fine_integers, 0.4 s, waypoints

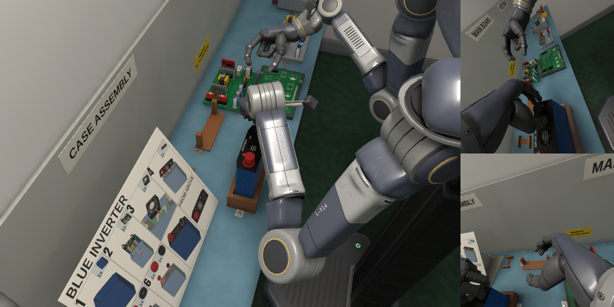R 411 -231 253, 20 74 -64, 97 -25 0, 50, tips 15 14 124, 24 79 125, 6 80 125, -10 40 66, -21 39 60. L 360 -49 202, 0 0 -100, -33 94 0, 33, tips 15 -23 125, 24 -71 126, 6 -71 125, -10 -40 66, -22 -39 59. Base. Camera 253 622 950, 16 -59 -79, -96 -29 2
41057,-23089,25286,-19465,-15028,-9101,4995,1487,1449,12420,2377,7924,12521,621,7964,12546,-981,4023,6584,-2110,3902,5975,36033,-4866,20214,-5263,30966,57,3299,1520,-2285,12472,2363,-7079,12559,635,-7090,12511,-966,-4050,6577,-2156,-3933,5930,0,0,0

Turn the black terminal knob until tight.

41061,-23182,25347,-19467,-15024,-9100,4915,1498,1467,12416,2375,7937,12522,618,7969,12542,-989,4125,6433,-2082,3894,5980,35989,-4947,20265,-17687,25946,27,3342,1526,-2270,12473,2347,-7170,12559,634,-7029,12511,-968,-3989,6634,-2150,-3885,5954,-71,0,5
